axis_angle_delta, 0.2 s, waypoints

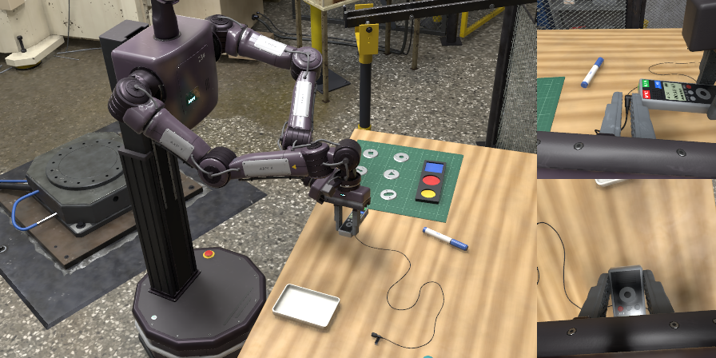R 688 -164 129, 8 -19 -98, -99 6 -9, 37. L 666 -56 132, 94 -3 -33, -4 -100 -4, 10. Camera 1228 -1411 1296, -42 69 -59, 87 48 -7

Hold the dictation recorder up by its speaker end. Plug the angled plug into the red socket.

right position: 0.0 0.0 0.0; rotation: -0.76 0.40 0.50 0.1; gripper: 0.0
left position: -0.5 0.1 -0.1; rotation: -0.60 0.79 -0.11 0.5; gripper: 1.0
